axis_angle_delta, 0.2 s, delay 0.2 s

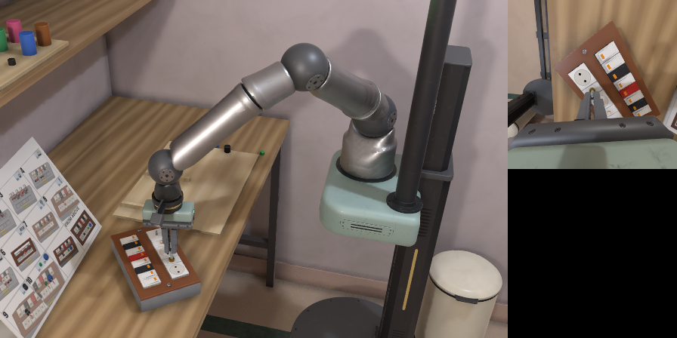R 455 412 89, 0 0 -100, 98 19 0, 5. Base. Camera 23 1431 996, 19 -83 -53, -97 -24 2

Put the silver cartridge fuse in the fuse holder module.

position: 0.1 -0.1 -1.8; rotation: 0.07 0.15 -0.99 0.3; gripper: 0.0
base: 0.0 0.0 0.0
